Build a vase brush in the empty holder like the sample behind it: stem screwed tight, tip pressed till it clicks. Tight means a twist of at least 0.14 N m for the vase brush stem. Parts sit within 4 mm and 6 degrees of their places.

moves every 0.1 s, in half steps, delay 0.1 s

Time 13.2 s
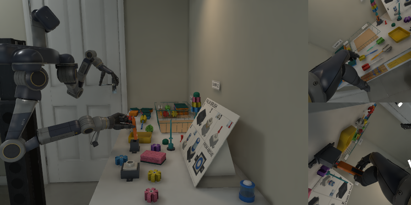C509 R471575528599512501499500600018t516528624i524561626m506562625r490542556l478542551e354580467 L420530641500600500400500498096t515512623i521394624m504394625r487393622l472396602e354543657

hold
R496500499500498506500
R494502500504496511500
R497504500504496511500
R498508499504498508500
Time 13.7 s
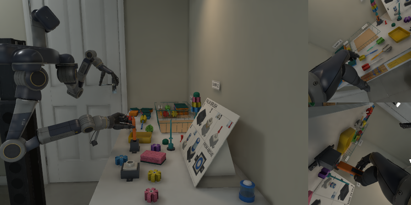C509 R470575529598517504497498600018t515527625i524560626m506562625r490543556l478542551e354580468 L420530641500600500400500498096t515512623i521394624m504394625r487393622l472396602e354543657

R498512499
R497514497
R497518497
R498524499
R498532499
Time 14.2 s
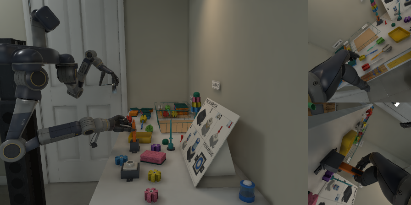C509 R470579529598520504496497600018t515527625i524560626m506561625r490543556l478542551e354580467 L420530641500600500400500498096t515512623i521394624m504394625r487393622l472396602e354543657

R498534499
R497528497
R498520496499500502500
hold
R500502497500500500500
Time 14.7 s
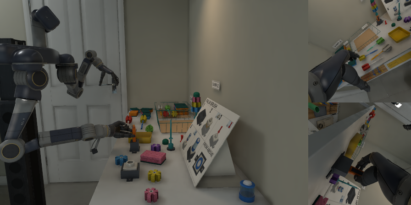C509 R470587529598521504496498600018t515527625i524560626m506561625r490543556l478542551e355579464 L420530641500600500400500498096t515512623i521394624m504394625r487393622l472396602e354543657

hold
hold
R498500499t502516496i498491497m500494498
R496498499t501506499i499497499m500498499
R483496499t500499500i500501500m500501500
R469494497t500498500i500502500m500502500
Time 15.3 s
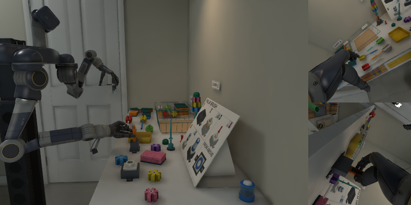C509 R470587529598521504496498600019t515527625i523561626m506562625r490543556l478542551e354579464 L420530641500600500400500498096t515512623i521394624m504394625r487393622l472396602e354543657

R453490497t500497500i500503500m500503500
R443488496t500496500i500505500m500505500
R452490498t500489500i500515500m500513500r500500503l500500503
R467492499t500492500m500512500r500498506l501498505
R483494499r500499504l500499503
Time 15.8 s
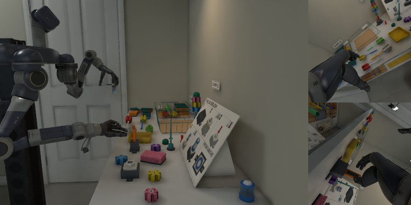C509 R460585528598521504496498600027t515523625i524565626m506566625r490543556l478542551e347575457 L420530641500600500400500498096t515512623i521394624m504394625r487393622l472396602e354543657

Rr500498506l501498505
hold
Rr500498503
Rr500500502l500500502
hold
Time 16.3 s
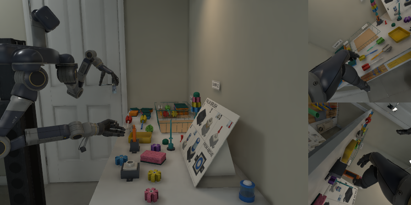C509 R457584528598521504496498600046t515516625i523578626m506577625r490540565l478539559e345574456 L420530641500600500400500498096t515512623i521394624m504394625r487393622l472396602e354543657

hold
Rr500500501
R500500497
hold
R500502497
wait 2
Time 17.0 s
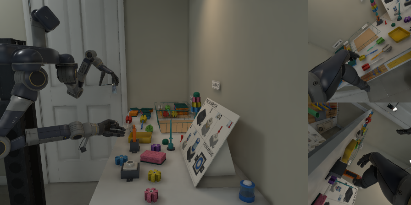C509 R457585528598521504496498600046t515516625i523578626m506577625r490540566l478539560e345574456 L420530641500600500400500498096t515512623i521394624m504394625r487393622l472396602e354543657

hold
R505482497509500505500t500498500i500502500m500503500
R517464496518502510500
R531442492530504517500m500502500
R542424491541506526500
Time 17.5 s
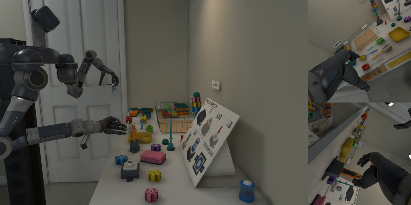C509 R460580528596526505498488599050t515514625i524579626m506580625r490540566l478539560e346575458 L420530641500600500400500498096t515512623i521394624m504394625r487393622l472396602e354543657

R550414490548508533500
R554412488551512535500
R556418487552516538500
R558424486552520541500
R558436486550522540500
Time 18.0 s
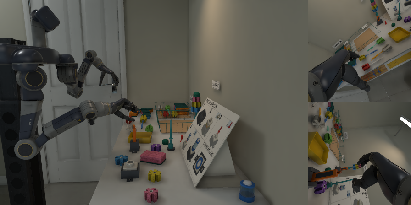C509 R474558525584552513519447583050t515514625i524579626m506580625r490540566l478539560e361584482 L420530641500600500400500498096t515512623i521394624m504394625r487393622l472396602e354543657

R556448487547524540500
R556460487546526541500
R556472487545528543500
R554490488540528542500
R554506488536530541500
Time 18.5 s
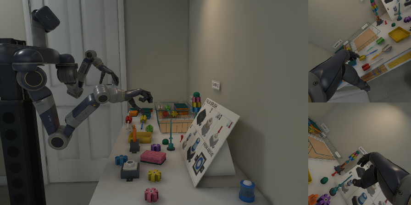C509 R489548523565573522557434550050t515514625i524579626m506580625r490540566l478539560e387580502 L420530641500600500400500498096t515512623i521394624m504394625r487393622l472396602e354543657

R554528488535532542500
R554550488534534544500
R557572488531534544500e532472537
R557590488527536546500
R556598490524538549500
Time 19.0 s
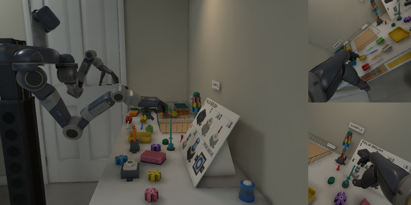C509 R505562520536587534592461504050t515514625i524579626m506580625r490540566l478539560e400572513 L420530641500600500400500498096t515512623i521394624m504394625r487393622l472396602e354543657

R556598490521536546500
R549590494516530540500
R537580500510524529500
R520558504504514517500
R508536506502506507500 L497498497
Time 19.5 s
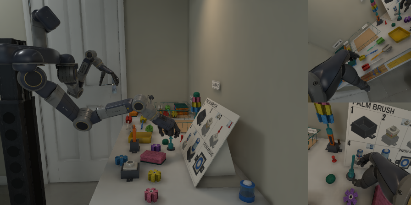C509 R518587520512590541596499473050t515514625i524579626m506580625r490540566l478539560e412563518 L420530641500600500400500498096t515512623i521394624m504394625r487393622l472396602e354543657

R502518504
hold
hold
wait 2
R500510503
R502524510500500497500
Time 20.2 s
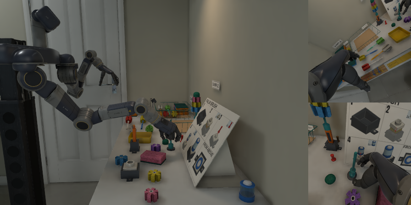C509 R519590521511590541596501472050t515514625i524579626m506580625r490540566l478539560e412563517 L420530641500600500400500498096t515512623i521394624m504394625r487393622l472396602e354543657

R504534514
R504540517
R502534513
R501524508
R499512504
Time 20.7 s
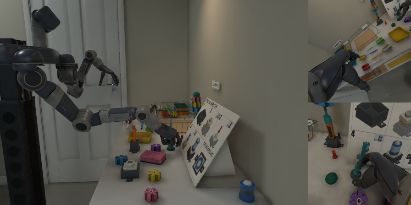C509 R520599525512590541596500472050t515514625i524579626m506580625r490540566l478539560e411564517 L420530641500600500400500498096t515512623i521394624m504394625r487393622l472396602e354543657

hold
R498498499
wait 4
R498496499
hold
hold
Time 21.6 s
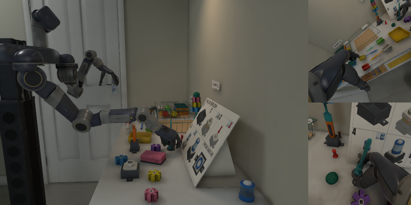C509 R520601525512590541596499472050t515514625i524579626m506580625r490540566l478539560e411564517 L420530641500600500400500498096t515512623i521394624m504394625r487393622l472396602e354543657

hold
R498500499502502501500t500506500i500495500m500495500
R498502499
Rt500506500i500494500m500495500
Rt500505500i500494500m500495500
Rt500505500i500494500m500495500
